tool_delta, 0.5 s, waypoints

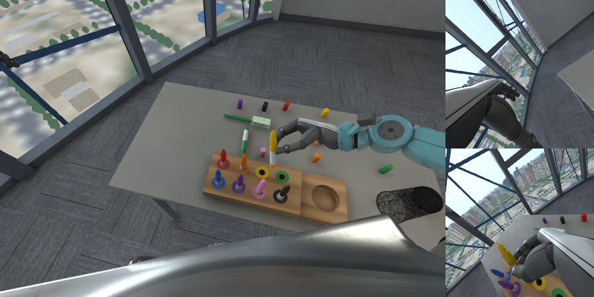R 136 425 255, -86 34 -37, -26 32 91, 10, tips 15 34 124, 21 59 126, 4 58 124. L -493 307 349, 0 99 14, 1 14 -99, 96, tips 15 12 123, 21 -106 124, 4 -106 125. Base. Head -10 60. Camera 615, 0 86 51, 100 0 0

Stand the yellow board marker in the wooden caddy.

R449519524480508470490t502510497i499491497m500499499 L500500500 B500500500
